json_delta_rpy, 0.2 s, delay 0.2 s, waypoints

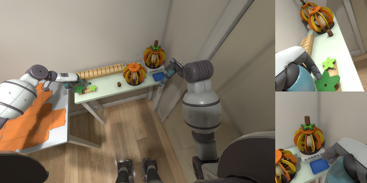R 537 -196 211, 12 46 -88, 88 -46 -12, 119, tips 21 -14 152, 30 130 154, 6 130 155. L 596 402 55, 2 -3 -100, -50 87 -3, 27, tips 22 -25 153, 22 -90 155, 8 -55 86. Base. Camera 114 -4 758, 51 -3 -86, -6 -100 0

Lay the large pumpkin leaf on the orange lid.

{"right": {"position": {"x": 0.4, "y": -0.6, "z": 0.5}}, "left": {"position": {"x": 1.6, "y": -4.5, "z": 6.0}, "rotation": {"roll": -0.1, "pitch": -0.2, "yaw": 0.6}, "grip": 0.10, "thumb": {"thumb_x": 0.4, "thumb_y": -3.9, "thumb_z": -0.6}, "index": {"index_x": 0.4, "index_y": 3.4, "index_z": -0.5}, "middle": {"middle_x": 0.0, "middle_y": 0.0, "middle_z": -0.1}}, "base": {"forward": 0.5, "left": 0.4, "turn_left": 0.0}}
